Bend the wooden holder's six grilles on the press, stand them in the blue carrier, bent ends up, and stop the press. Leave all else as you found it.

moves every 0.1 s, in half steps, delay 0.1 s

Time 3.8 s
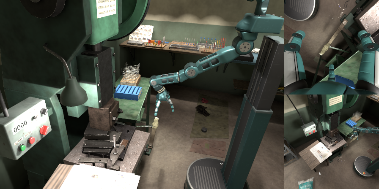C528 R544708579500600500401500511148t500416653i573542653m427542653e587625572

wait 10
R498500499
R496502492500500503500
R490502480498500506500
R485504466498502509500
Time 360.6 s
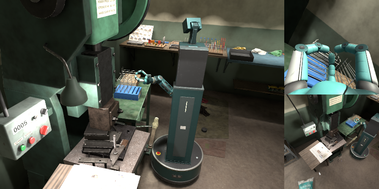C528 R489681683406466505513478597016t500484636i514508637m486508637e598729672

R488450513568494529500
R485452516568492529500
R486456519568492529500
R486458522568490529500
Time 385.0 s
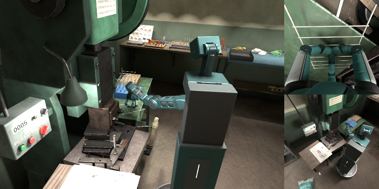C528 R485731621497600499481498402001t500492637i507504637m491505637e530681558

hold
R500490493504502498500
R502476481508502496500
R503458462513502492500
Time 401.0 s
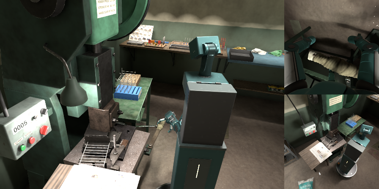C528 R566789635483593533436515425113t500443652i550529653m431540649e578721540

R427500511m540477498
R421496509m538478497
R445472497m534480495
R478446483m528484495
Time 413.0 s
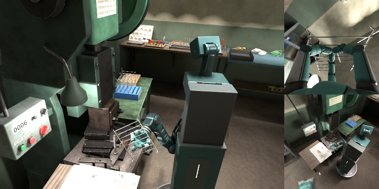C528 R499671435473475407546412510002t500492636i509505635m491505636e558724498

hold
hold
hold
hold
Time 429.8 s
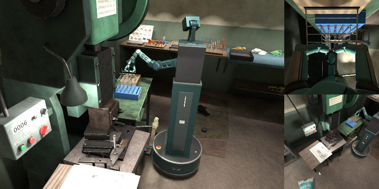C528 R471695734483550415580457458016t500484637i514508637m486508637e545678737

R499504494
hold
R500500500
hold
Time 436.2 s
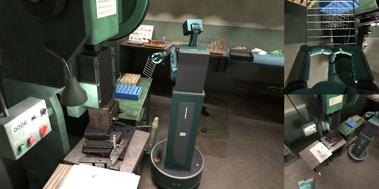C528 R528666732418531451531452418000t500493636i507504637m492505637e588695710

B431500502
B429500502
B428500502
B427500502
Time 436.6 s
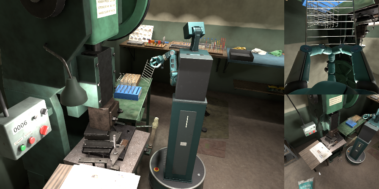C528 R524666702419531451532452418000t500493636i507504637m492505637e583695680

B427500502
B427500502
B428500502
B429500502
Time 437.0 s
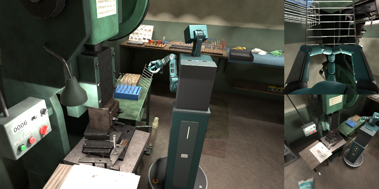C528 R519666670419531450532452418000t500493636i507504637m492505637e578695649

B431499502
B434499502
B437500501
B440500500
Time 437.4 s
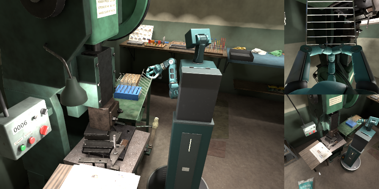C528 R515666642419531450533452418000t500493636i507504637m492505637e574695618

B443500501
B448500501
B453500501
B458500501
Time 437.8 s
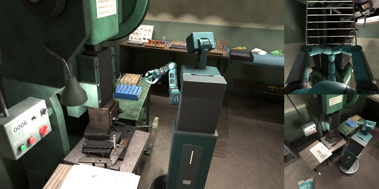C528 R512666617419531450533452418000t500493636i507504637m492505637e571695594

B463500501
B468500501
B474500501
B480500501
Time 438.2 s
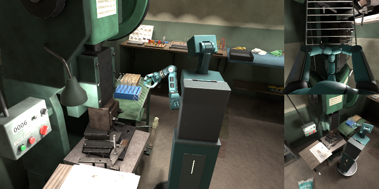C528 R509666597420531449533452418000t500493636i507504637m492505637e569695577

B487500501
B493500500
hold
hold
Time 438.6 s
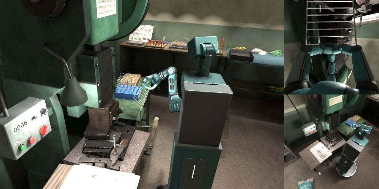C528 R508666590420531449533452419000t500493636i507504637m492505637e568695571

hold
hold
hold
hold
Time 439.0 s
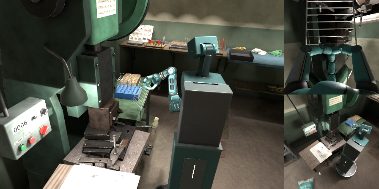C528 R508666591420531449533452419000t500493636i507504637m492505637e568695571

hold
R486508509500502500500
R464520521500504500500
R435536537500508500500
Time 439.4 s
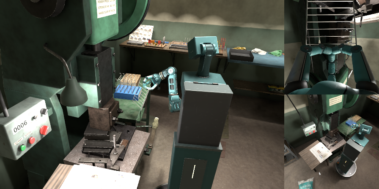C528 R507667592419531450533452418000t500493636i507504637m492505637e567695570

R410552550501512498500
R398562556502514497500
R394568555504518495500
R395572554504520495500
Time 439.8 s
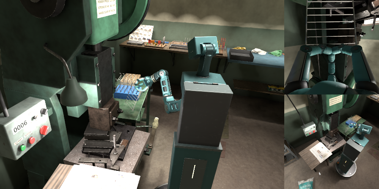C528 R490677602417532455527452416000t500493636i507504637m492505637e559696568

R401572549504520495500
R430566537503518492500
R463560530504514491500
R504546525507508488500
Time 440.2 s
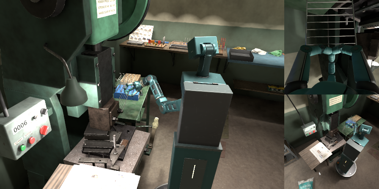C528 R470693612413537466514453413000t500493636i507504637m492505637e550694565

R539532522508504483500
R557526520509502474500t500505496i492495493m509495493
R560528520511500468500t500504497i493496495m508495495
R556530519514500465500i493496494m508495494
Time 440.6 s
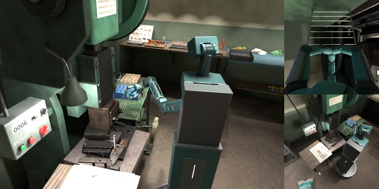C528 R476702618418550472504456410000t500493636i506504637m492505637e551694565

R553536519513500462500t500505496m509495494
R550540517514500461500
R546544515514500461500t500503498i495497496m506496496
R542550514513500460500
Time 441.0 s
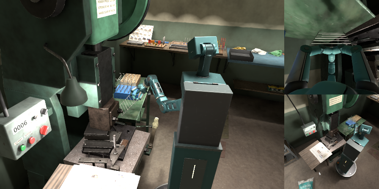C528 R486709621432570477495464407000t500493637i506504637m492505637e551693566

R536556512514500458500
R527560510514500458500
R522562507514500458500t500503497
R516560505516500459500t500504497i494497495m507496496
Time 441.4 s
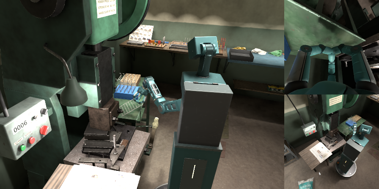C528 R497723625460591486485479403000t500493637i507504637m492505637e547694564

R510558503514500461500m508495495
R506548502513500470500t500505496i493496494m509495494
R503534502508500479500i492495493
R502522501
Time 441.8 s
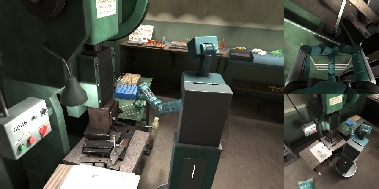C528 R500735626487599495481493402000t500492637i507504637m492505637e542694560

R499510502502500497500i493496494m508495494
hold
R501502498
hold
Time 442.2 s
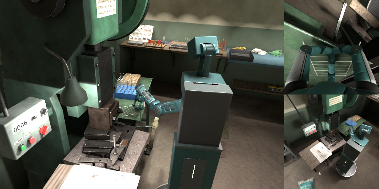C528 R501738626492600497481496402000t500492637i507504637m491505637e541694559

R500502500
Ri492496494m509495494
Rt500506495i492495493m510494493
Ri491495492m511494492
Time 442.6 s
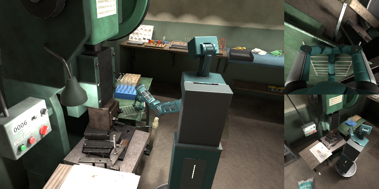C528 R501738626492600497481496402000t500492637i507504637m491505637e541694559

Rt500505495i492495493m510494493
Rt500500497i498499496m504498496
Rt500494500i505503499m497502499
R500500500t500492501i507504500m495503500
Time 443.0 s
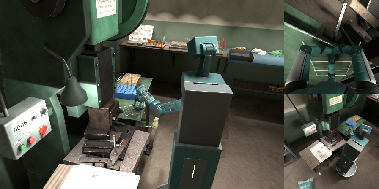C528 R501738626492600497481496402000t500492636i507504637m491505636e541694559

Rt500492501i508504501m494503501
Rt500496500i504503501
Rt500499500m499501500
hold
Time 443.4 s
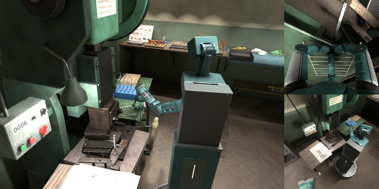C528 R501738626492600497481496402016t500484636i514508637m486508636e541694559

R500498500
R500496500
R496488499
R490480497
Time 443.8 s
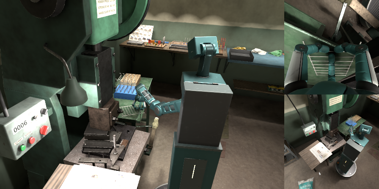C528 R501738626492600497481496402016t500484637i514508637m486508636e541694559

R474480491500500497500
R452488481502500494500
R437496478503502492500
R438504479502502494500
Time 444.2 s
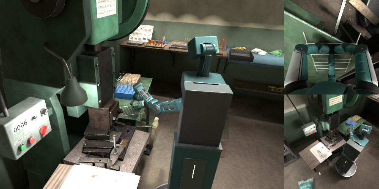C528 R495734624494600498481497402016t500484637i514508637m486508636e536691559

R455510484501500496500
R479518492
R494518498
R500514500
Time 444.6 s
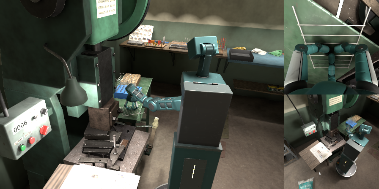C528 R485737621498600499480498402016t500484637i514508637m486508636e529684557

R500508500
hold
Rm500500501
hold
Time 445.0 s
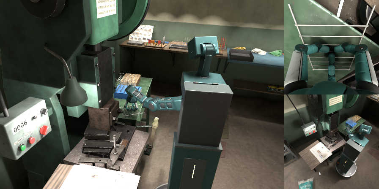C528 R485738621497600499480498402015t500484637i514508637m486508636e529684557

hold
Ri499500500
hold
Rt500503500i497498500m502499501
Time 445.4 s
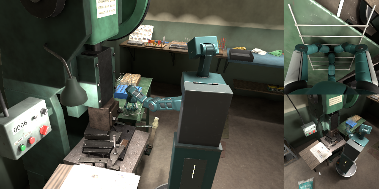C528 R485738621497600499480498402015t500484637i514508637m487508636e529684557

Rt500505500i495497500m504498501
Rt500505500
Rt500505500i495497500m504498501
Rt500505500i495497500m504498500
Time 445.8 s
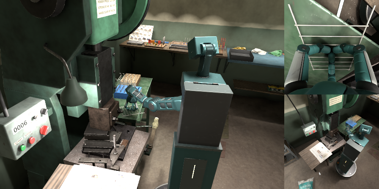C528 R485738621497600499480498402007t500488637i510506637m490506636e529684557

Rt500505500i495497500m501500500
Rt500501499i499499499m502499499
Rt500502497i496498496m505497496
R500502500t500503497m506497496
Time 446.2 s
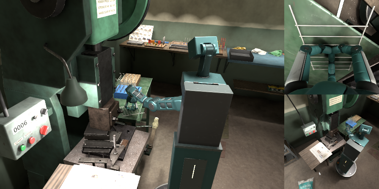C528 R485738621497600499480498402002t500492637i507504638m491505637e529684557

R500488500i495497496
R500474500
R500464500m506497496
R500466500
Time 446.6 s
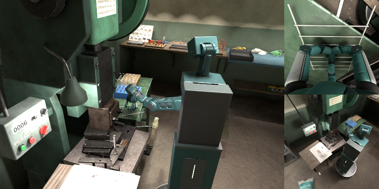C528 R485736621498600499480498402001t500492636i507504637m491505637e529684557

R500478500
hold
hold
hold
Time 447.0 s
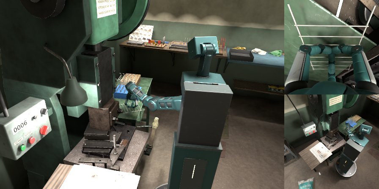C528 R485731621497600499480498402001t500492636i507504637m491505637e529683558

hold
hold
hold
hold
